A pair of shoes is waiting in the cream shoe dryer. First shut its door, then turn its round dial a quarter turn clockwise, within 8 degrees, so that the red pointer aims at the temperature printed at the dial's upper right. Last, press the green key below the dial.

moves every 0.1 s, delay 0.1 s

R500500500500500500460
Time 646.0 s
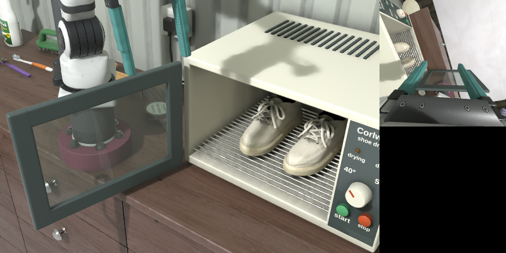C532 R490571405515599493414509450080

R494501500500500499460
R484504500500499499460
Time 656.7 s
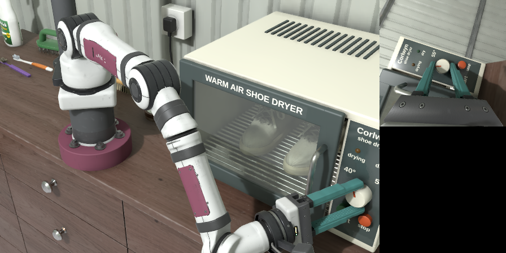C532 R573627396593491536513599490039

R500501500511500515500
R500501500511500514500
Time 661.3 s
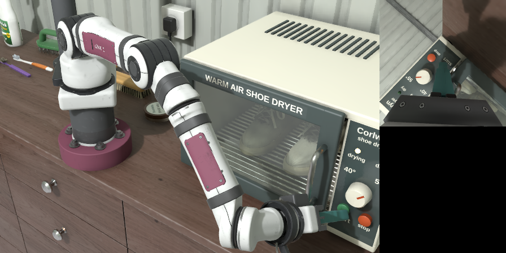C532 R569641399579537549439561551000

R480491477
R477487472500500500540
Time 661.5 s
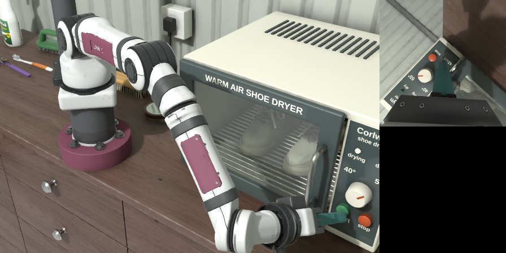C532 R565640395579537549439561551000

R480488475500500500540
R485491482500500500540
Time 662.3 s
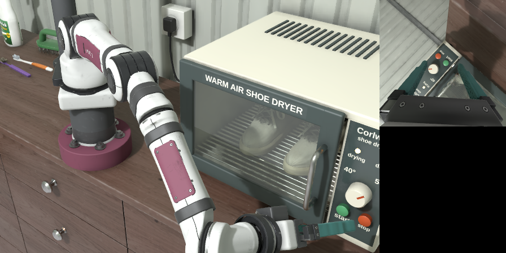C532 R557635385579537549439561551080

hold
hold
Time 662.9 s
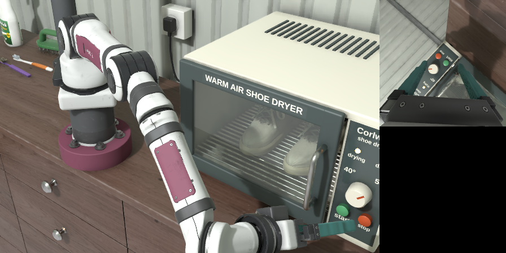C532 R557635385579537549439561551080

hold
hold
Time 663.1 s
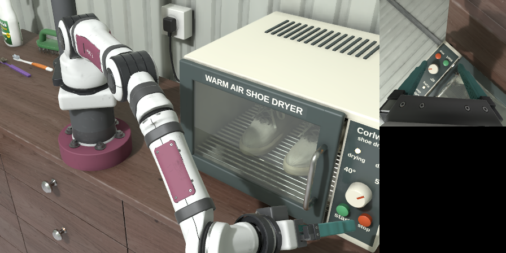C532 R557635385579537549439561551080

hold
hold
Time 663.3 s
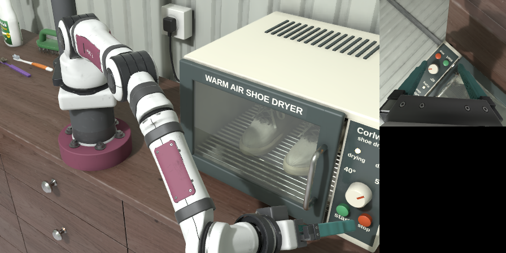C532 R557635385579537549439561551080

hold
hold
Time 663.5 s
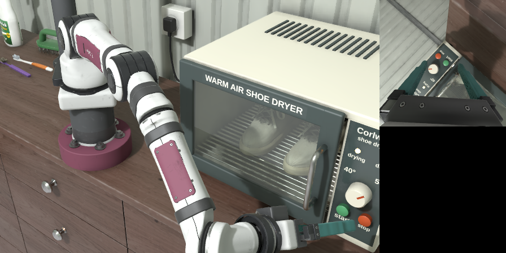C532 R557635385579537549439561551080

done
